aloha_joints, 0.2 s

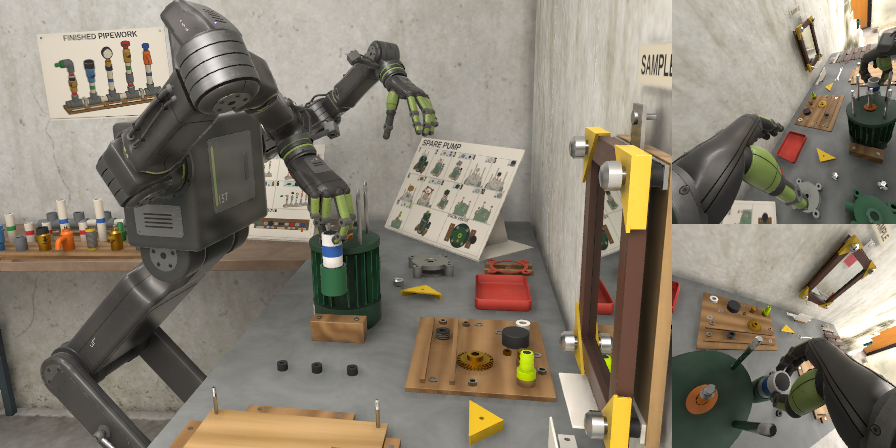R joints 123 25 -102 136 86 -98 134, 344 -95 208, 0 -1 -100, 88 -47 1, 28, tips 15 24 124, 24 67 125, 6 67 125, -10 43 56, -22 42 51. L joints 122 86 -87 114 119 -75 4, 372 298 339, 0 -25 -97, -82 55 -14, 96, tips 15 12 123, 21 -106 124, 4 -106 125, -13 -107 122, -28 -104 102. Torso joints 325. Base. Camera 724 -1034 487, -36 90 -25, 93 36 -5
[2.133, 1.503, -1.519, 1.992, 2.069, -1.311, 0.074, 1.00, 0.015, 0.012, 0.123, 0.021, -0.106, 0.124, 0.004, -0.106, 0.125, -0.013, -0.107, 0.122, -0.028, -0.104, 0.102, 2.141, 0.431, -1.783, 2.366, 1.505, -1.708, 2.345, 0.29, 0.015, 0.024, 0.124, 0.024, 0.067, 0.125, 0.006, 0.067, 0.125, -0.010, 0.043, 0.056, -0.022, 0.042, 0.051, 0.325, 0.000, 0.000, 0.000]

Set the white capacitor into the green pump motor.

[2.134, 1.503, -1.519, 1.992, 2.069, -1.311, 0.074, 1.00, 0.015, 0.012, 0.123, 0.021, -0.106, 0.124, 0.004, -0.106, 0.125, -0.013, -0.107, 0.122, -0.028, -0.104, 0.102, 2.133, 0.428, -1.791, 2.370, 1.493, -1.707, 2.353, 0.14, 0.016, 0.038, 0.121, 0.023, 0.060, 0.124, 0.006, 0.059, 0.122, -0.010, 0.043, 0.056, -0.021, 0.042, 0.051, 0.325, 0.000, 0.000, 0.000]
